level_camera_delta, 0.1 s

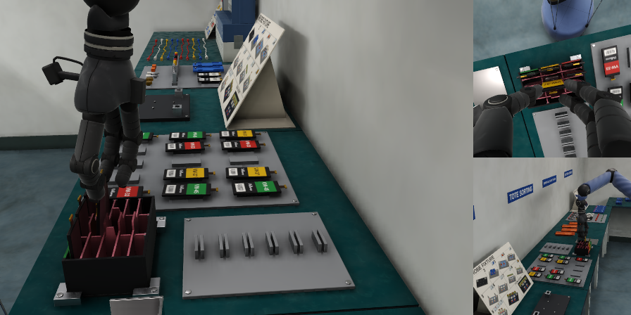R -186 284 594, -14 99 1, 19 2 98, 33, tips 0 -28 176, 15 31 178, -15 24 177. Camera 416, 0 39 92, 100 0 0

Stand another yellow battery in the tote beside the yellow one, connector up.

R499522499501501499485t500507498i500491498m500499500
